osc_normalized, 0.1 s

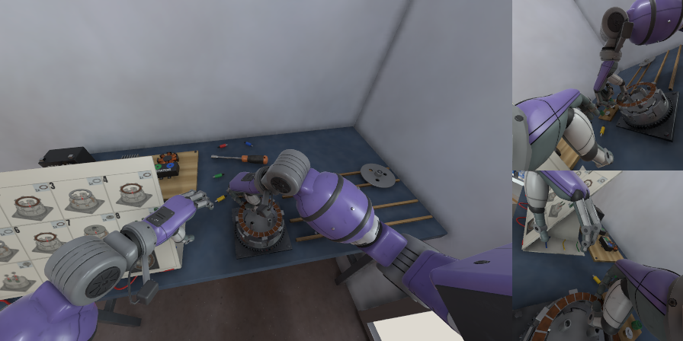R 426 -60 73, 1 2 -100, 76 65 2, 7, tips 18 31 107, 18 60 108, 6 45 63, -10 43 55. L 383 59 113, 28 -26 -92, -68 63 -39, 70, tips 15 -4 125, 21 -89 125, 4 -89 125, -12 -90 122. Base. Camera 132 -20 539, 65 -17 -74, -25 -97 0

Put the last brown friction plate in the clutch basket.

[-0.003, 0.000, -0.039, -0.006, 0.011, 0.000, 1.00, 0.000, 0.000, 0.000, 0.000, 0.000, 0.000, 0.000, 0.000, 0.000, 0.000, 0.000, 0.000, 0.000, 0.000, 0.000, 0.000, 0.000, 0.000, -0.46, 0.000, 0.000, 0.000, 0.000, 0.000, 0.000, 0.000, 0.000, 0.000, 0.000, 0.000, 0.000, 0.000, 0.000, 0.000]
